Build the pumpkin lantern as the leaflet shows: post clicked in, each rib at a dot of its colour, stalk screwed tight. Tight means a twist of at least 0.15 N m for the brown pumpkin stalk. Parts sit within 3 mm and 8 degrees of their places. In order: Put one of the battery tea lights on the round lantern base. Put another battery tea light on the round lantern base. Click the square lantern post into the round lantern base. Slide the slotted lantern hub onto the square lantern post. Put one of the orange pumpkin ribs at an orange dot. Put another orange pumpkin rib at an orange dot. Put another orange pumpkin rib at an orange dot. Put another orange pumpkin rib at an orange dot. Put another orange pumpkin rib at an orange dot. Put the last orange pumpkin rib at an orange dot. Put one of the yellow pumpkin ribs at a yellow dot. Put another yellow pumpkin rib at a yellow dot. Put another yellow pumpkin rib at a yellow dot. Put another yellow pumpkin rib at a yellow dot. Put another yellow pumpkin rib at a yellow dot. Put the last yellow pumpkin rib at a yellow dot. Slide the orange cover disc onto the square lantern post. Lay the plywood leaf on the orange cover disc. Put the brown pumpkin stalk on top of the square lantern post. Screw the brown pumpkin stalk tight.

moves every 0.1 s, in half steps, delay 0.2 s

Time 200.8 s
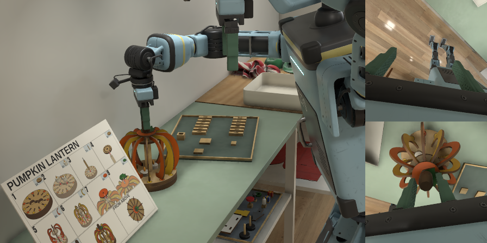C521 R464661649500600500479500598038e524611699 L520580521499600500500500600110e580545475

hold
hold
hold
R499500501500506500500
R499502501500532500500
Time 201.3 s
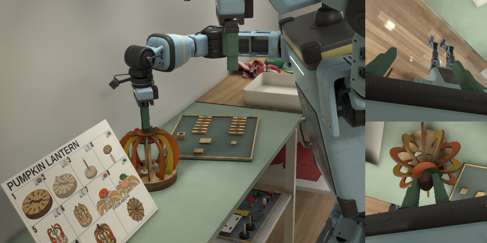C521 R464661648500600500479500598025e524611699 L520580521499600500500500600110e580545475

R500502500501564499500
R500502500501590499500
R501502501503604500500
R500502503503608500500
R500502503503610500500
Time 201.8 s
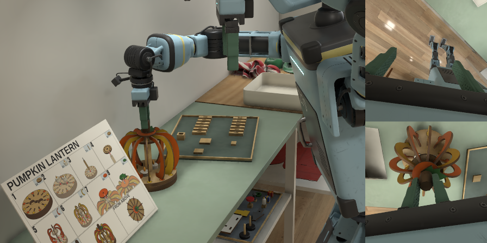C521 R464661648500600499531501595025e524611699 L520580521499600500500500600110e580545475

R501502501503610500500
R500502500501612499500
R499502501501612499500e499496499
R500502500501610499500
R501502501501610499500
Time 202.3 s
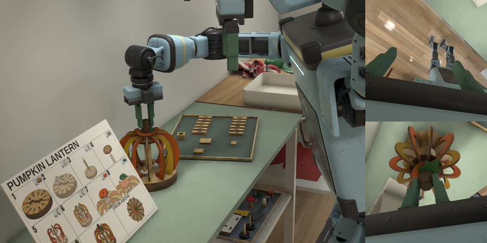C521 R464661648499600499599501512025e524612699 L520580521499600500500500600110e580545475

R501502501501610499500
R500502500501610499500
R500502500501612499500
R500502500501612499500
R501504501501610499500
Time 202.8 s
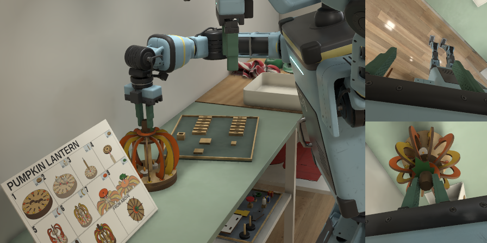C521 R464661648500600500569500428025e524613699 L520580521499600500500500600110e580545475

R501504501503610500500
R500504503503612500500
R499504501501610499500
R500504503503610497500e497498497
R501504501504612499500
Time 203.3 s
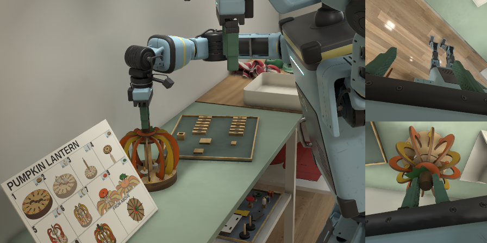C521 R464661648500600499464499407025e524614699 L521580521499600500500500600110e580545475

R501504501504612499500
R501504501503610497500
R501504501501610499500
R501504501501610499500
R500504500501608499500
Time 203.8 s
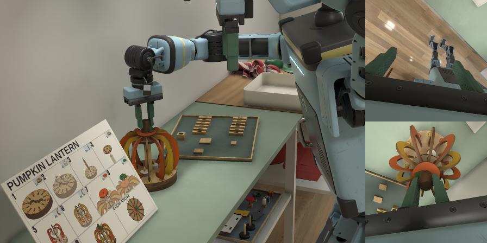C521 R464661648499600499401499484025e524615699 L520580521499600500500500600110e580545475

R500504500501592499500
R500504500501572499500
R500504500501540499500
R501504501501514499500
hold
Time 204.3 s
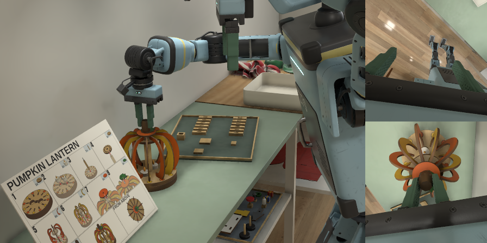C521 R464661648500600500416500554025e524616699 L521580521499600500500500600110e580545475

hold
R499504501500498500513
hold
hold
R500500500500500500500
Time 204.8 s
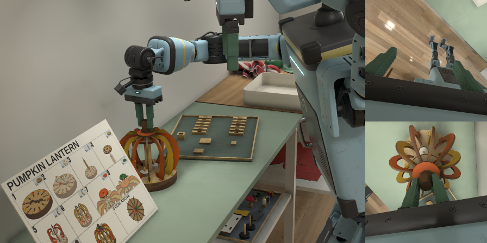C521 R464662649500600500416500555033e524616699 L520580521499600500500500600110e580545475

R501498499500494500500
R501498499500466500500
R500500500499436499500
R500500500499410499500
R499500499500394500500
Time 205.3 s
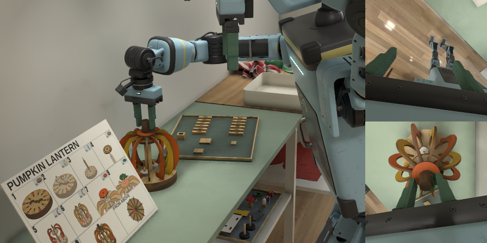C521 R465662649500600500408500540038e524616699 L520580521499600500500500600110e580545475

R499500499499388501500e499488501
R500500500497388500500
R501498501499388499500
R500500500500386500500
R499500499499386501500
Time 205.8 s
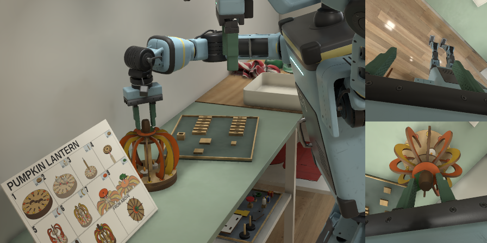C521 R464662649500600500416500445038e523614699 L520580521499600500500500600110e580545475

R500500500497388500500
R500500500499388499500
R500500500500388500500
R500500500499386501500
R500500500497386500500
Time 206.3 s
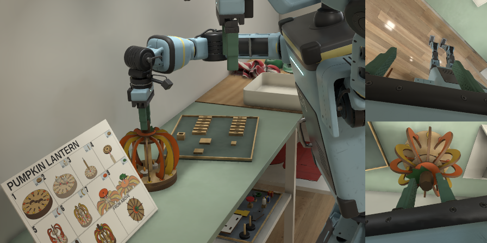C521 R464662648500600500506500400038e523613699 L520580521499600500500500600110e580545475

R500500500499386499500
R500500500499386499500
R500500500499388499500
R500500500499392501500e501490501
R500500500499406501500
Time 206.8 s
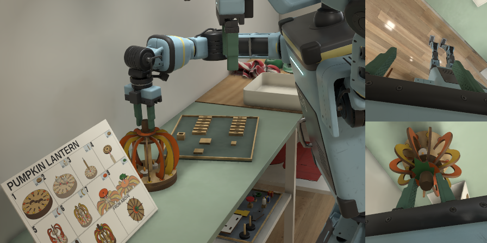C521 R464662648500600500590500457038e523613699 L520580521499600500500500600110e580545475

R500498500500426500500
R501502501499458499500
hold
hold
hold
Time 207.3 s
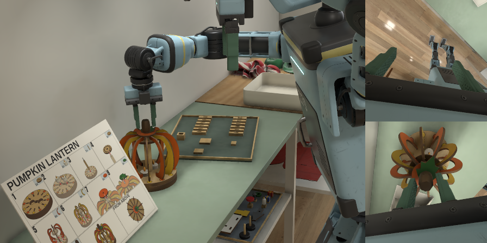C521 R464662649500600500598500521038e524612699 L520580521499600500500500600110e580545475

R500500500500500500462
hold
hold
hold
R500500500500518500500
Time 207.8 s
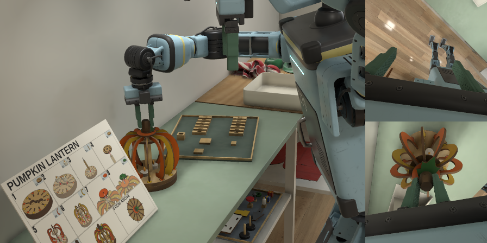C521 R464661649500600500598500521025e524612699 L520580521499600500500500600110e580545475

R500500500501552501500
R500500500503582500500
R500502500503602500500
R500502500501612501500
R500502500501616501500
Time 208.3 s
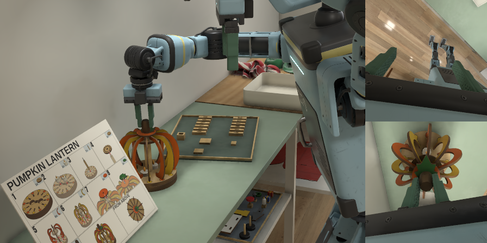C521 R465662649500600500590500457025e524612699 L520580521499600500500500600110e580545475

R499502501503618500500
R499502501503618500500
R499502501503618500500
R499504501503618500500e499498501
R499504501504616502500
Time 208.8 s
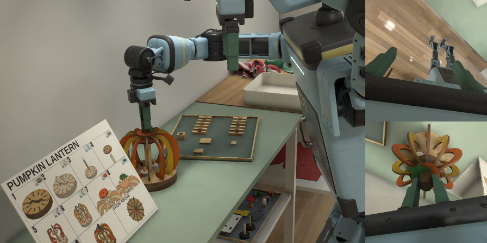C521 R465662648501600499514499401025e524614699 L521580521499600500500500600110e580545475

R499504501504618502500
R499504501503608500500
R500504503501588499500
R500504503501560499500
R501504501501530499500
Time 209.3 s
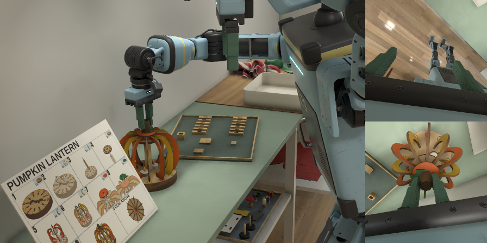C521 R464662648500600500425500433025e523614699 L520580521499600500500500600110e580546475

hold
hold
R500504500501524499500
R500504500501546499500
R500504500501554499500
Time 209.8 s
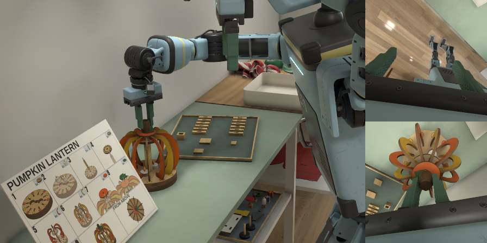C521 R464662649500600500412500453024e523614699 L521580521499600500500500600110e580546475

R500504500500548500500
R500504500500530500500
hold
hold
R500504500500502500520
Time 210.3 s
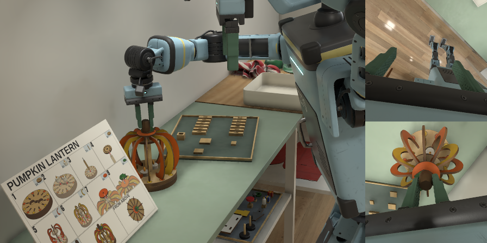C521 R464662649500600500402500478025e524615699 L521580521499600500500500600110e580546475

hold
hold
hold
R501496499
R501478499
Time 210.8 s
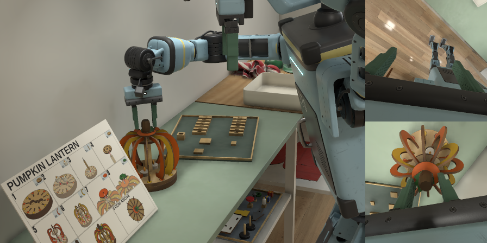C521 R464662649500600500402500479045e524615699 L520580521499600500500500600110e580546475

R500456500
R503432503
R514422509
R542434527
R571454547e546468564
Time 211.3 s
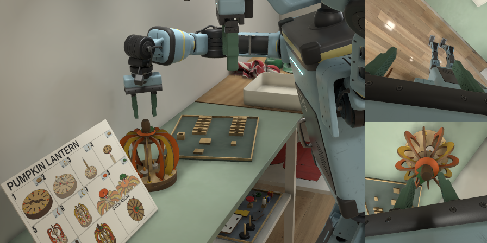C521 R466649649499600500402499479045e524609700 L520580521499600500500500600110e580545475

R588472561500500497500e564468579
R594482564
R595490563
R591490558
R580492552
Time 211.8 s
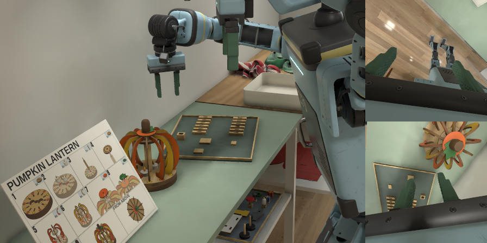C521 R488641665500600500402500479045e540604719 L520580521499600500500500600110e580546475

R565492541
R548496530
R530498519
R514498509
hold
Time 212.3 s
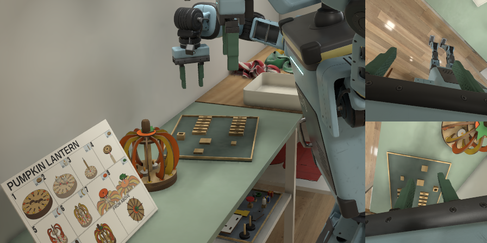C521 R503639675500600500402500479045e555604729 L521580521499600500500500600110e580546475

R501500501
hold
hold
hold
hold
hold
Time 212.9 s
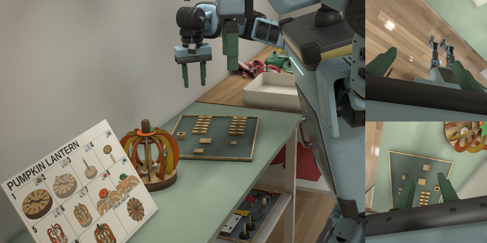C521 R504639675500600500402500479045e556604730 L520580521499600500500500600110e580546475

hold
hold
hold
hold
hold
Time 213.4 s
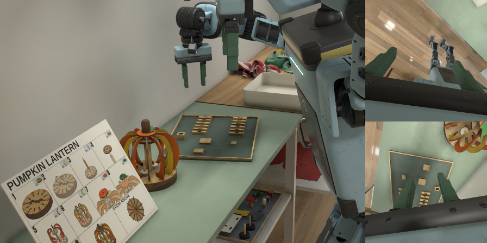C521 R504639675501600500402501479045e556604730 L520580521499600500500500600110e580545475

done
